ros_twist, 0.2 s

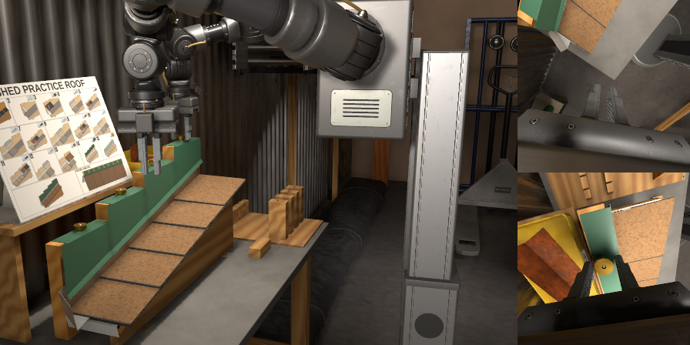R 628 -298 372, 0 -1 -100, -99 10 0, 38. L 441 300 414, 0 0 -100, -96 -26 0, 14. Base. Camera -22 1237 652, 24 -94 -24, -97 -25 -1

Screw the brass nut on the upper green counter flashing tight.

right_twist: {linear: {x: -0.021, y: 0.002, z: -0.006}, angular: {x: 0.00, y: 0.00, z: 0.00}}
right_gripper: {position: 0.038}
left_twist: {linear: {x: 0.000, y: 0.000, z: 0.000}, angular: {x: 0.00, y: 0.00, z: 0.00}}
left_gripper: {position: 0.014}
cmd_vel: {linear: {x: 0.000, y: 0.000}, angular: {z: 0.00}}
